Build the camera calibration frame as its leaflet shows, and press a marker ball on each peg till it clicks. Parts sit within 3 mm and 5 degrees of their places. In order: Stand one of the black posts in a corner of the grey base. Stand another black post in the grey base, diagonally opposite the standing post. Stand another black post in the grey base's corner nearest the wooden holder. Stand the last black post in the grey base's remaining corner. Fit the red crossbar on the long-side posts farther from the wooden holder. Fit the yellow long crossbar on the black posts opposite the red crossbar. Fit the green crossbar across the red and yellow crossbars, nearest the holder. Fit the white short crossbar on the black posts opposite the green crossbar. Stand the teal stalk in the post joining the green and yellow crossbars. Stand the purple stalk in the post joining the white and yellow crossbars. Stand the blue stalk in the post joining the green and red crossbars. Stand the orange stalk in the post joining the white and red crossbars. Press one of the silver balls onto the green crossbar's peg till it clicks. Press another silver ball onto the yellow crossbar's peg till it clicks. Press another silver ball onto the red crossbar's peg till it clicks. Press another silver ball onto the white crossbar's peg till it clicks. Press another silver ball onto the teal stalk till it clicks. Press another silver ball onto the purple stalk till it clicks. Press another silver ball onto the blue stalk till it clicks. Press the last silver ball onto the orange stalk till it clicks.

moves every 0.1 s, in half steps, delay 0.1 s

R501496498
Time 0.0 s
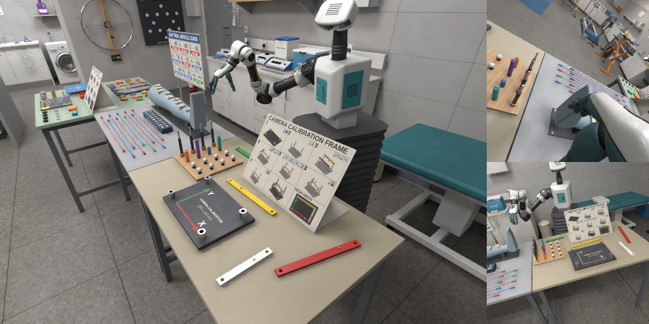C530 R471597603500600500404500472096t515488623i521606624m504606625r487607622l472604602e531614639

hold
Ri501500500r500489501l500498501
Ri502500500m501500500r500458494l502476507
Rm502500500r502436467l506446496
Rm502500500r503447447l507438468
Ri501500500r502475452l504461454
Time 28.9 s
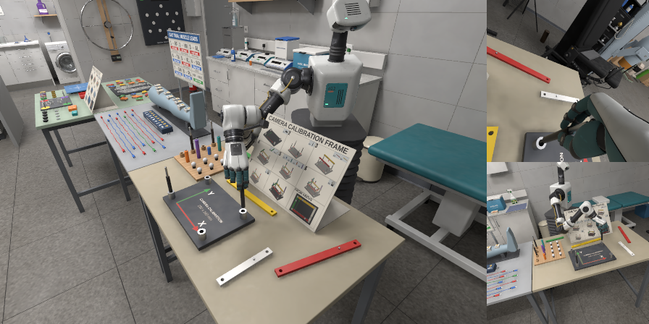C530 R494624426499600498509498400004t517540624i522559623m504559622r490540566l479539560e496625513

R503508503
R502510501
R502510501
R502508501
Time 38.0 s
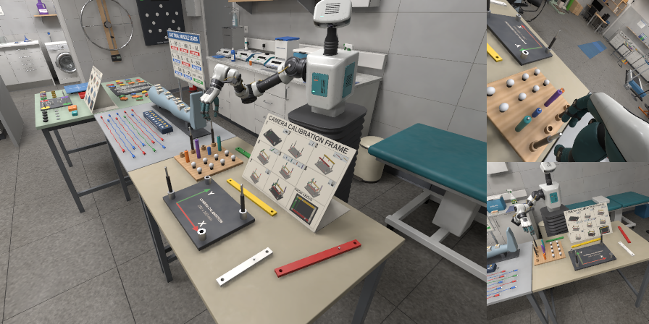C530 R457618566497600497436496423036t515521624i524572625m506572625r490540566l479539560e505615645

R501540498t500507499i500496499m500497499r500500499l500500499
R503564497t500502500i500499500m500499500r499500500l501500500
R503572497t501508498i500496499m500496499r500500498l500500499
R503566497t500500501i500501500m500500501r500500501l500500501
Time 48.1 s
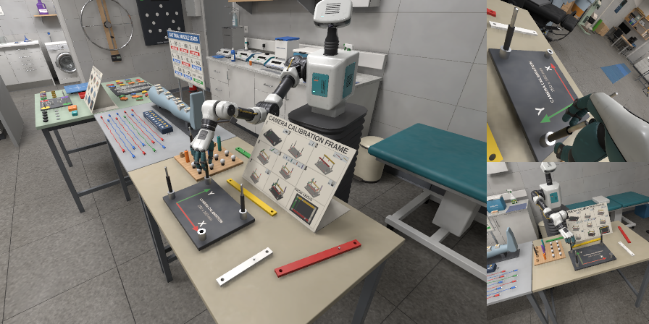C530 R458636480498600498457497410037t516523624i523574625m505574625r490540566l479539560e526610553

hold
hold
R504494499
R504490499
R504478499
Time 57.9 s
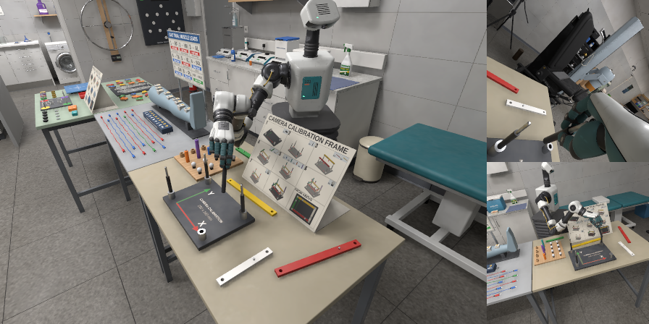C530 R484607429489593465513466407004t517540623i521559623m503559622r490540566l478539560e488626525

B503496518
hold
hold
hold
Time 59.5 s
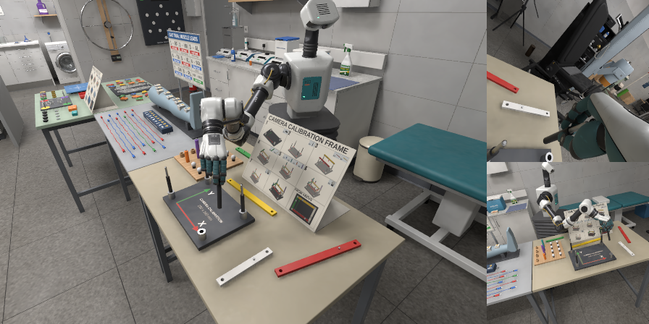C530 R476611413496598480514481403004t517540623i521559623m503559622r490540566l478539560e490615510

R444508464516506496500
R454508470514504497500
R458510473512504497500
R469520481510504498500
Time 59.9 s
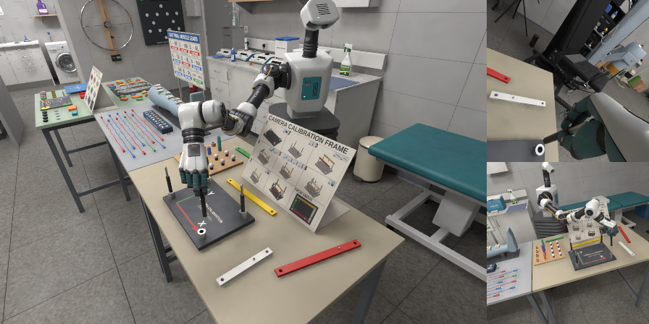C530 R464614406500600492510492401004t517540623i521559623m503559622r490540566l478539560e493600500

R481530488506502499500
R493530496
R500522500
R503510503
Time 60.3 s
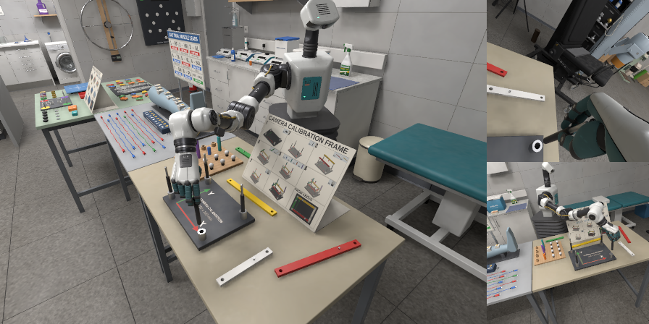C530 R461619403501600496509496400004t517540623i521559623m503559622r490540566l478539560e495591496

hold
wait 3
R503496505
R504496507
hold
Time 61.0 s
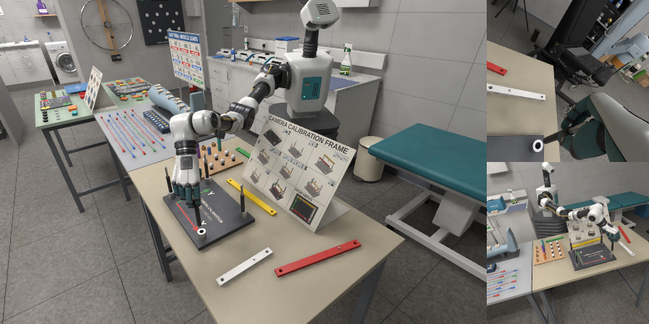C530 R461621403500600496509496401004t517540623i521559623m503559622r490540566l478539560e495592496

hold
hold
R503496503
R503498503502500501500
R505504503
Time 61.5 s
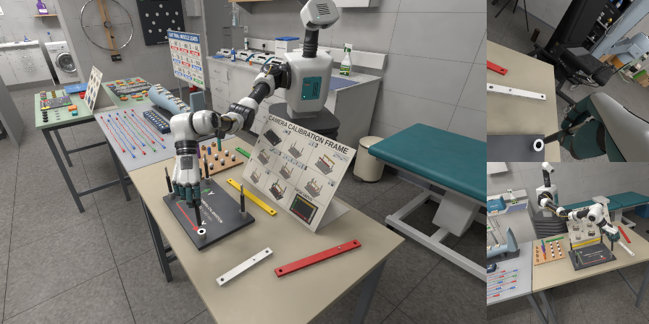C530 R461621403500600496509496400004t517540623i521559623m503559622r490540566l478539560e495593496

R505506505
R506510507502500501500
R503508505
R505508505502500501500
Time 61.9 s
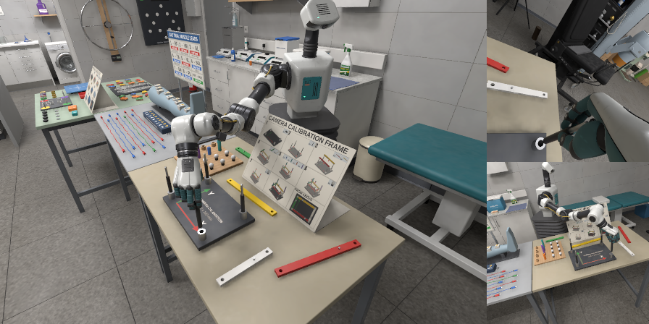C530 R461623404500600498509498400004t517540623i521559623m503559622r490540566l478539560e496593496

R503506505
R505508505502500501500
R503508505
R503508505
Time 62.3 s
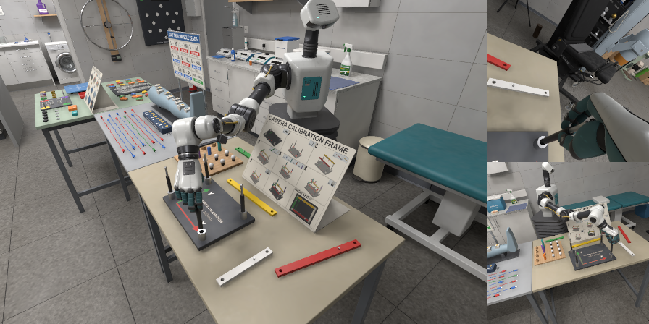C530 R461625404499600499509499400004t517540623i521559623m503559622r490540566l478539560e496594496

R503508503
R503508503
R503506503
R503504505
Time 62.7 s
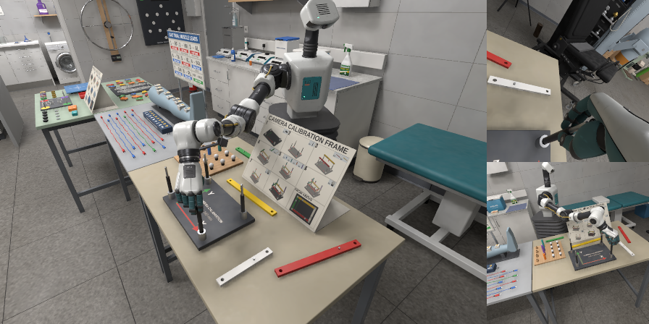C530 R461628404499600499509499400004t517540623i521559623m503559622r490540566l478539560e496594496

R503502505
R503502505
R501502504
R503506503
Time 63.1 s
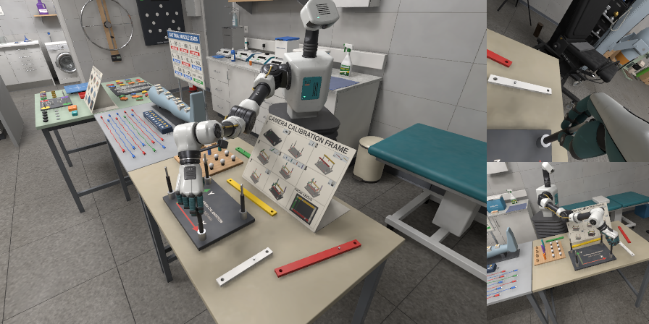C530 R461629404499600499509499400004t517540623i521559623m503559622r490540566l478539560e496595496

R503508503
R503508503
R503506503
R503506505
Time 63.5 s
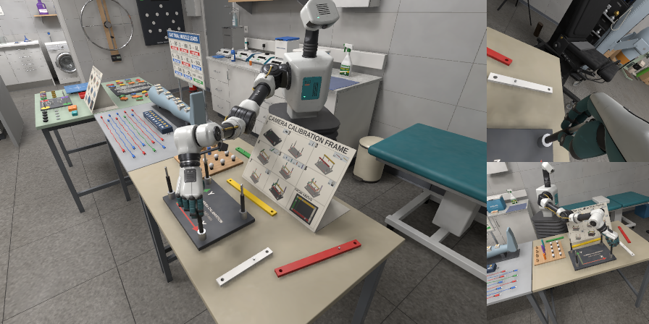C530 R461631404499600499509499400004t517540623i521559623m503559622r490540566l478539560e496596497

R503508505
R503508505
R503506503
R503506503
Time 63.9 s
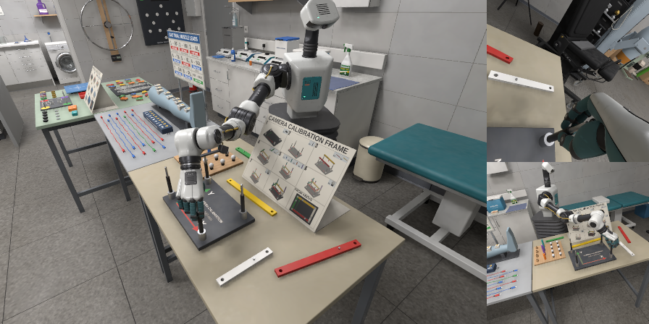C530 R461634404499600499509499400004t517540623i521559623m503559622r490540566l478539560e496597497

R503506503
R503506505
R503504503
hold
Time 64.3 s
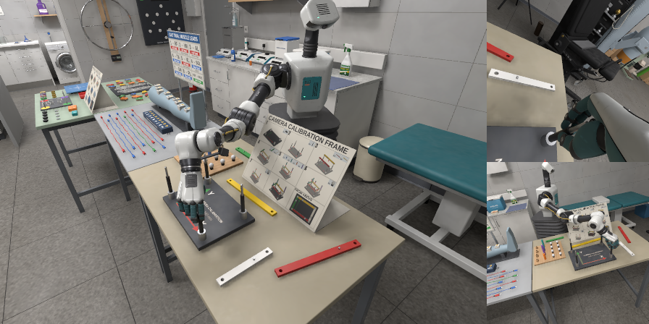C530 R461636404499600499509499400004t517540623i521559623m503559622r490540566l478539560e496598497

hold
Rt499513495i499493497m501494497
Rt500506498i500497499m500497499
Rt500499500i500501500m500501500
R503496505t500497500i500502500m500503500
Rt500495500i500504500m500505500
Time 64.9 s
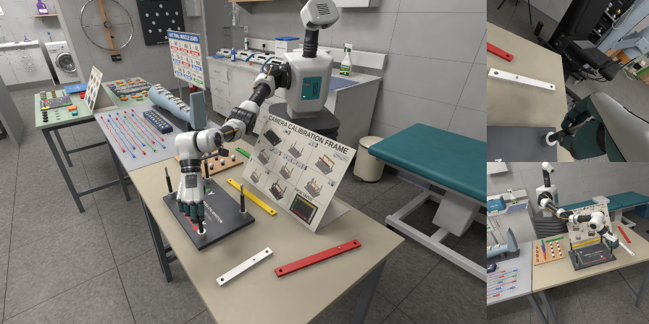C530 R461636404499600499509499400005t517539624i521560623m503559622r490540566l478539560e497597497

Rt499483500i500513501m500513501
Rt498483501i502515502m502514503
Rt498488501i502509502m503508503
Ri502501501m503501502
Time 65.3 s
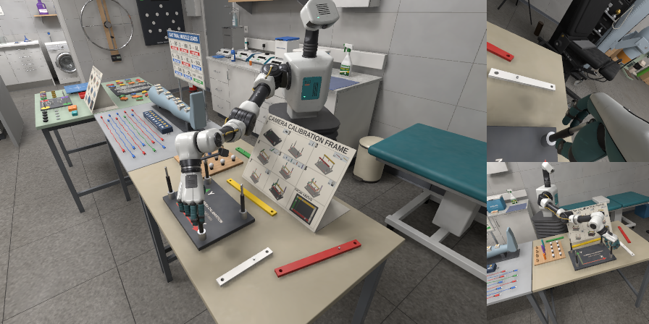C530 R461636404499600499509499400030t517526624i521571624m503571623r490540566l478539560e496598497

Rt499499500
hold
hold
R503494503m500501500
R503486503
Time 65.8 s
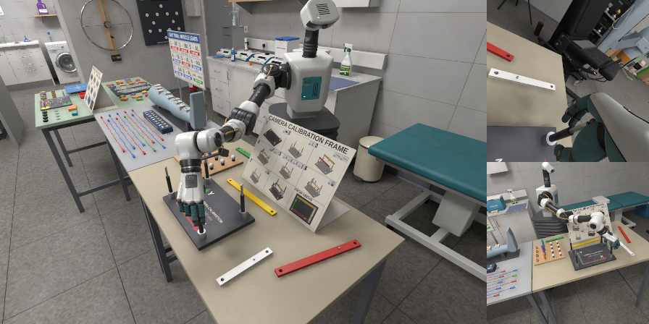C530 R461636404499600499509499400036t515522624i523572625m506572625r490540566l478539560e496598497

R503476503
R503464503
R503454505
R503450505
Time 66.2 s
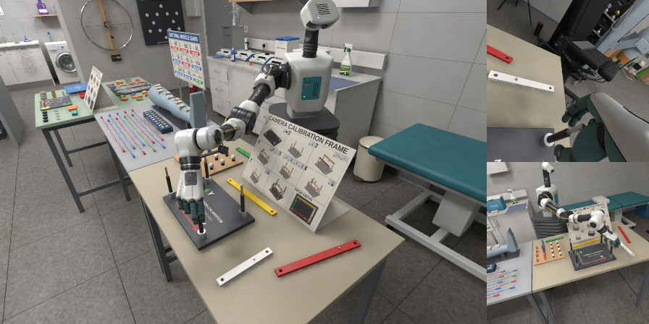C530 R461633404499600499509499400036t515521624i523572625m506573625r490540566l478539560e496597497

R501450506
R501462504
hold
hold
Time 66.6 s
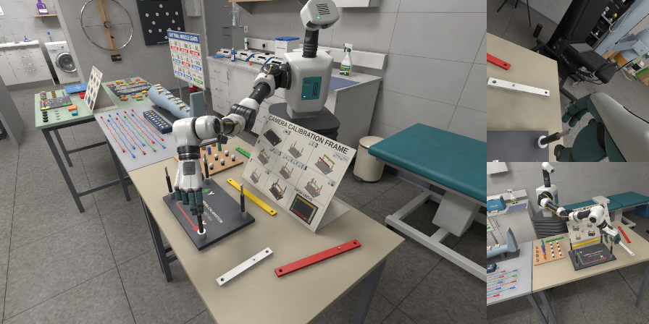C530 R461624404499600499509499400036t515521624i523572625m506573625r490540566l478539560e496593496

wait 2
Ri500501500
Rt500495501i500507502m500494497
Rt500484502i497519502m499482484
Rt500474500i495524500m499472465
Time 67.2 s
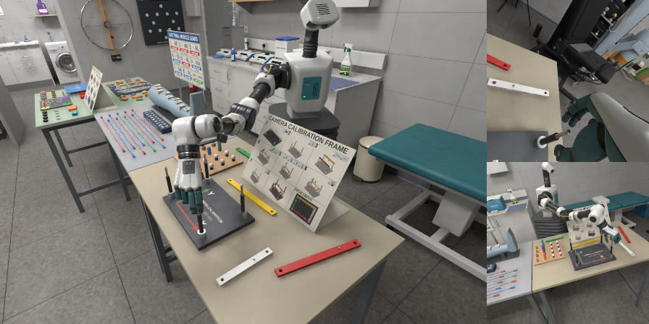C530 R461624404499600499509499400037t515521625i523574626m506572625r490540566l478539560e496593496

Rt500473498i493524497m500477459
Rt500480497i494517497m501489466
Rm501497486
Rm501499494
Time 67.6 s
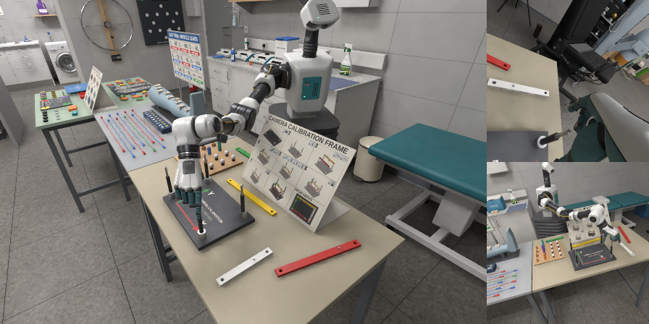C530 R461624404499600499509499400066t515492624i517603625m506543582r490540566l478539560e496593496

Rm500500497
R499496506500502500500t500512501i500493501
R489502515500504500500t500516500i500488501m500501498
R474510527500506500500t500515499i500488501
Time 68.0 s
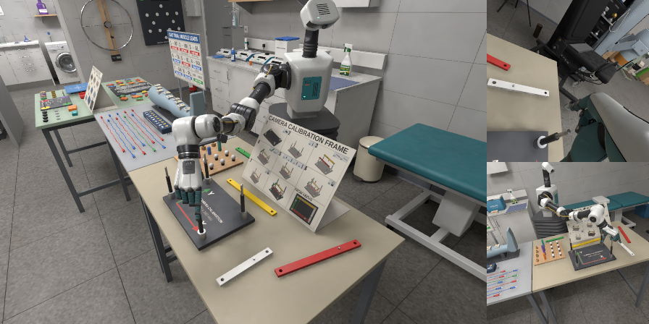C530 R461624404499600499509499400068t515490623i515603625m506543575r490540566l478539560e496593496

R458520539500508500500t500511493i500492499
R448526548500510500500t501512486i500491490
R445532561500512500500t501510485i500489484
R452536574500514500500t501511488i501490483
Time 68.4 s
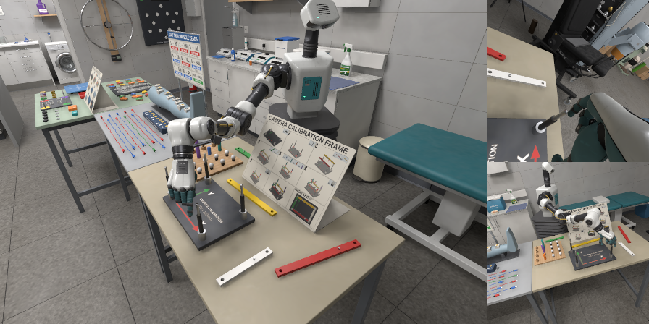C530 R454628410499600499504500400041t515510618i515588624m506543574r490540566l478539560e491599501

R472538587500516500500t500505495i501491490
R494538592500516498500t500503498i501497496
R513534585500514498500t500503500i500496500
R521526575501512498500t500502499i500499499
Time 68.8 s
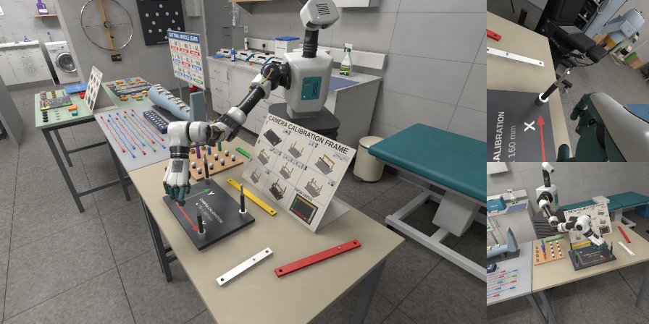C530 R447636425499600499493499400026t516519607i516575608m506543574r490540566l478539560e478614519

R521520559502508500500t500499500i500499500
R516514541502506500500t500500499i500498499
R510506522t500498500i500499500
Rt500502500i500498500
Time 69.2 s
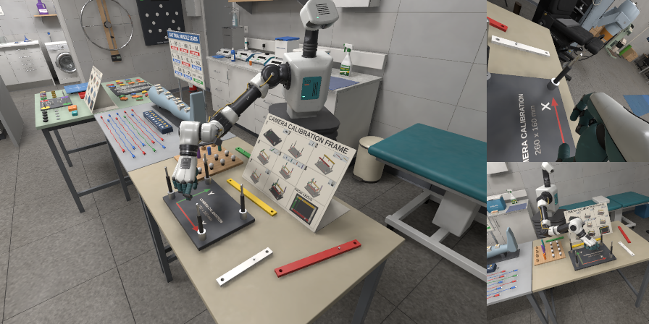C530 R450641437499600500487500401024t516520606i516574607m506543574r490540566l478539560e469618536

R501496504500500498500t500500501i500499501
Rt500502500i500498500
Rt500499500i500499500
Rt500501500
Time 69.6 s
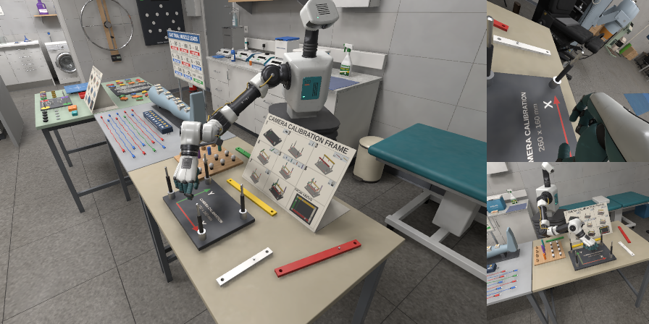C530 R451642438500600500487500401022t516521607i517572608m506543574r490540566l478539560e468617538

R502496501
hold
R502496500
R502496500
hold
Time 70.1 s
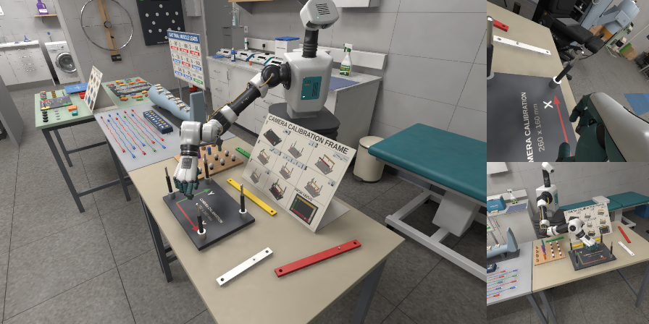C530 R451642438500600500487500401021t516521607i517571607m506543574r490540566l478539560e468617538

hold
hold
R502490501
R502480501e502486500
R500466502e506472499
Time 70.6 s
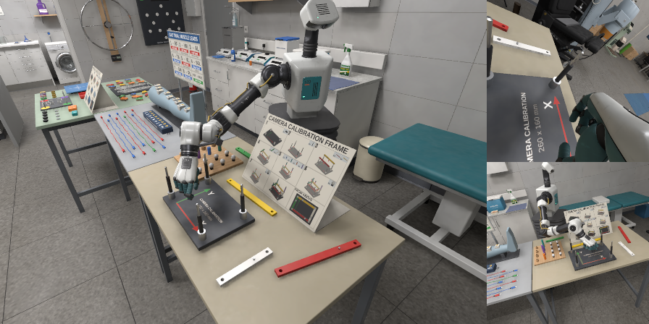C530 R451641438500600500487500401021t516521607i517571607m506543574r490540566l478539560e468617537

R500452502498500500500e508458498
R503442503e509454496
R503438503e509452494
R502440501e509452494
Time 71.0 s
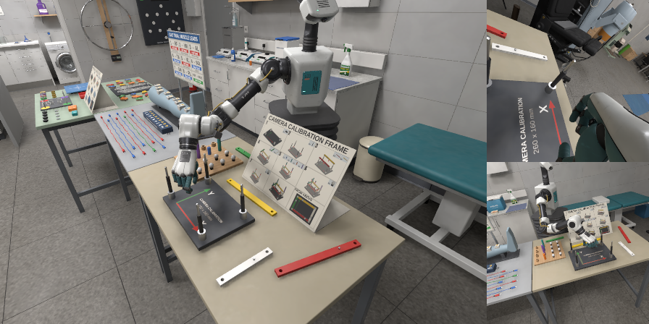C530 R451633438500600499487499401021t516521607i517571607m506543574r490540566l478539560e469611537

R502448501e509454494
R502454501e509456496
R501456504e508456498
R500452502e508454498
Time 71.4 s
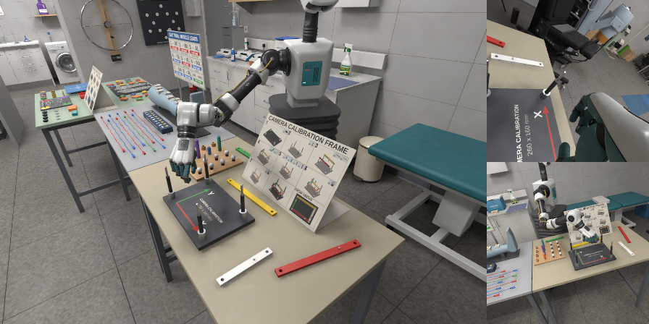C530 R451623438500600499487499401021t516521607i517571607m506543574r490540566l478539560e471602536

R502450501e507454496
R504454501e507456496
R503456503e506456499
R501456504e504454499
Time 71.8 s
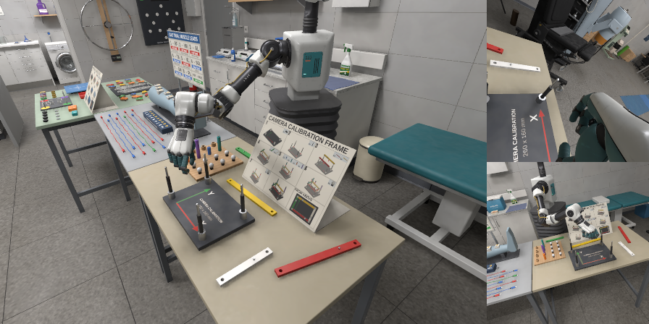C530 R451614437500600499487499401021t516521607i517571607m506543574r490540566l478539560e473593535

R501452504e504454499
R502456501e505456497
R502456501e505456497
R502456501e503456497
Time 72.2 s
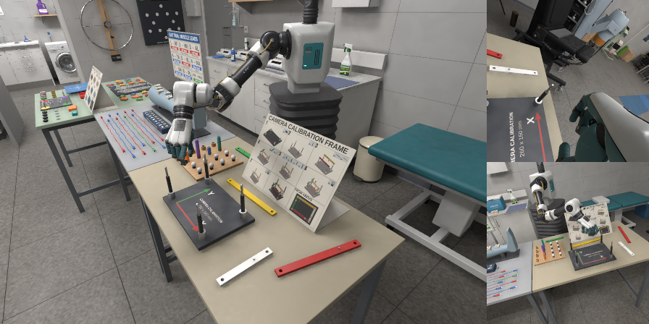C530 R450606438500600499487499401021t516521607i517571607m506543574r490540566l478539560e473584535

R503458503e504456499
R503468503e504460501
R503480503e504474501
hold
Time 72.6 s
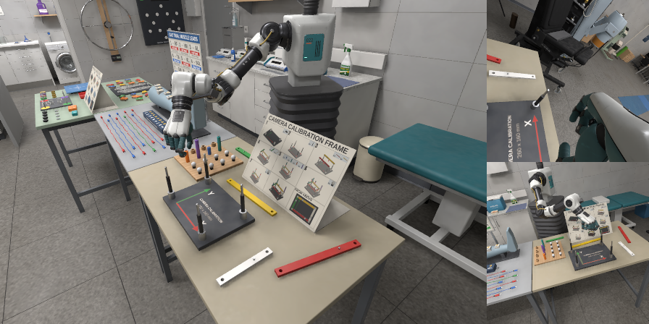C530 R451599438500600499487499401021t516521607i517571607m506543574r490540566l478539560e474576535

hold
hold
R500492502500500502500
hold
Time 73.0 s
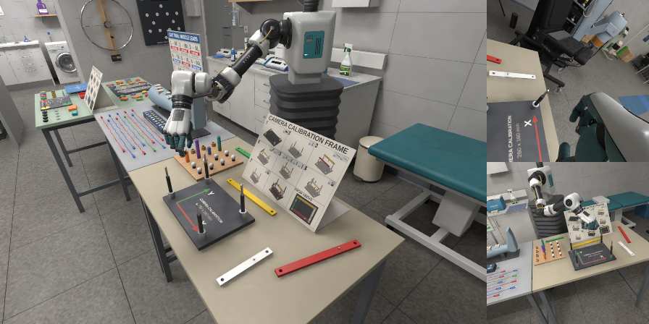C530 R451599438500600500487500401021t516521607i517571607m506543574r490540566l478539560e474575535

R502494501500500500500 B500500501
B502500507
B505499518
B508498531
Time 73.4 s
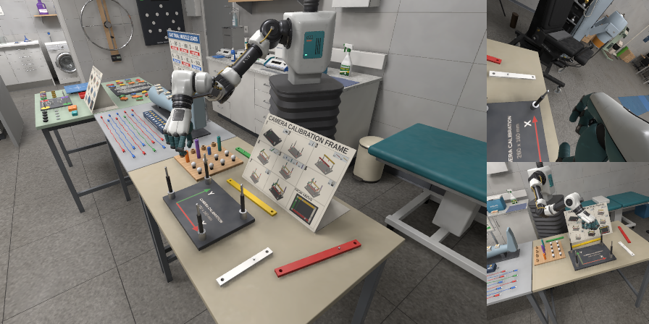C530 R452598437500600500487500401021t516521607i517571607m506543574r490540566l478539560e475575534

R503498497 B511498542
B514498553
B517498561
B519498569
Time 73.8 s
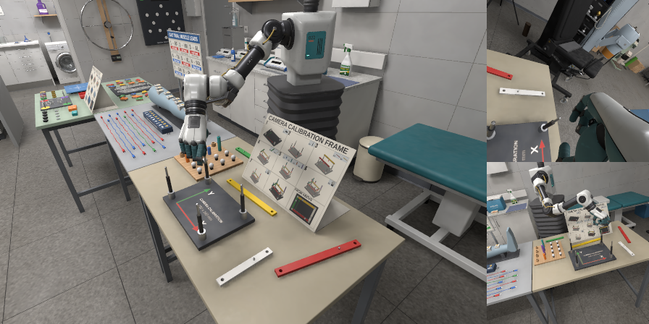C530 R469598419500600499499499400021t516521607i517571607m506543574r490540566l478539560e481575518

B520498574
B521497578
B521497579
B521498578
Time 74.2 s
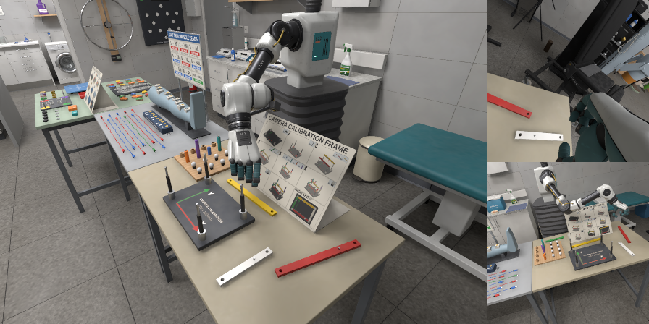C530 R506598391500600500521500402021t516521607i517571607m506543574r490540566l478539560e496575491

B520498575
B518498569
B517498563
B515498554
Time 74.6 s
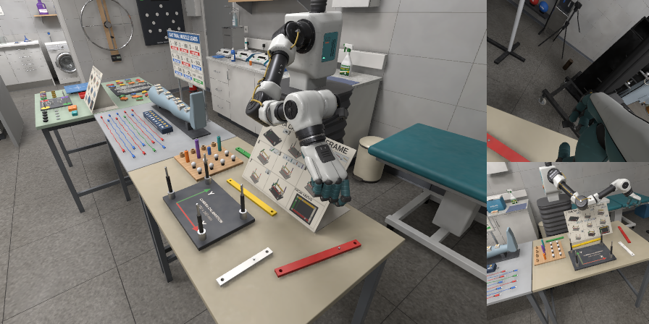C530 R550599371500600500542500409021t516521607i517571607m506543574r490540566l478539560e518575467

B511498543
B508498532
B505499520
hold
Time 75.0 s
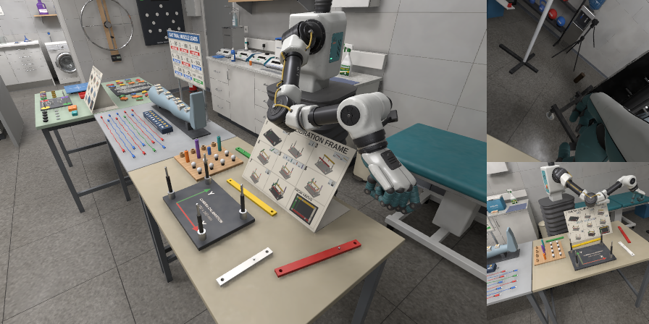C530 R578599365500600500553500415021t516521607i517571607m506543574r490540566l478539560e533575455

hold
hold
hold
hold
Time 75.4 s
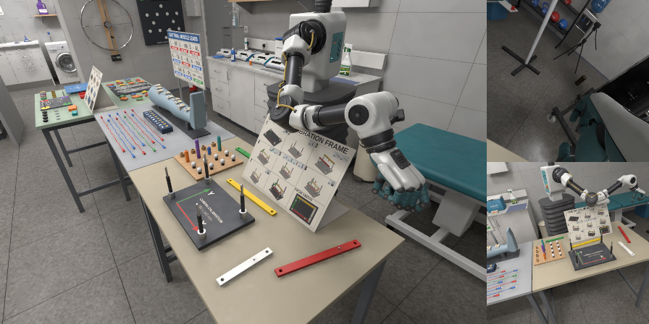C530 R580598365500600499555500416021t516521607i517571607m506543574r490540566l478539560e535575454

hold
hold
hold
R499498504
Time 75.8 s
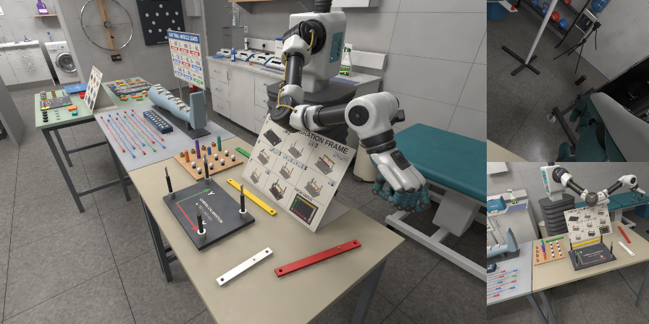C530 R581598364500600500555500416021t516521607i517571607m506543574r490540566l478539560e535575454

R490512511500502500500
R479532515500504500500
R465556523500508500500
R456572529500508500500
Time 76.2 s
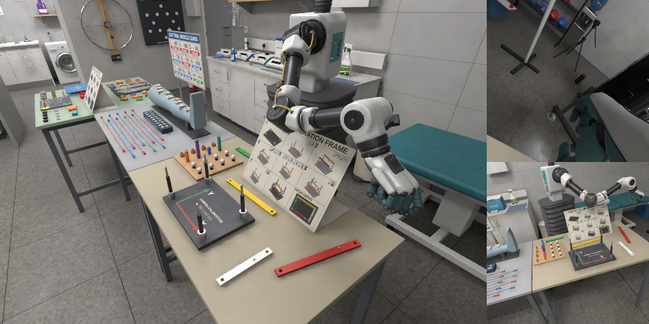C530 R578603366500600500553500415021t516521607i517571607m506543574r490540566l478539560e532576455

R449584535500510500500
R446590538500512500500
R444596539500512500500
R443596537500512500500
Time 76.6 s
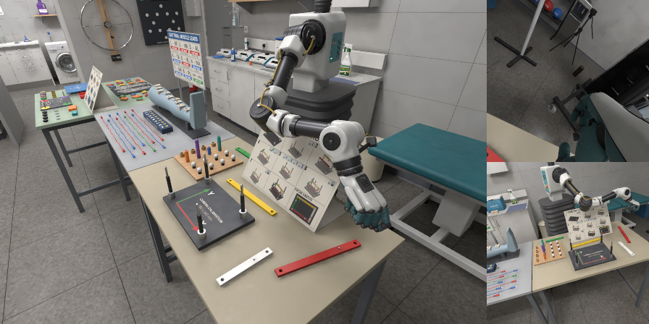C530 R568620372500600500547500412021t516521607i517571607m506543574r490540566l478539560e518578463

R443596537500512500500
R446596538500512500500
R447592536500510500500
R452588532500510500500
